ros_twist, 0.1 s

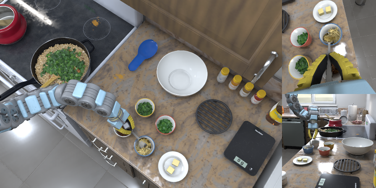R 509 287 100, 47 0 -88, -7 -100 -3, 3. Base. Camera 737 8 1375, -20 33 -92, 87 48 -1

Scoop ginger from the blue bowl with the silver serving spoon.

twist: {linear: {x: 0.000, y: 0.000, z: 0.000}, angular: {x: 0.00, y: 0.00, z: 0.00}}
gripper: {position: 0.000}
cmd_vel: {linear: {x: 0.000, y: 0.000}, angular: {z: 0.00}}
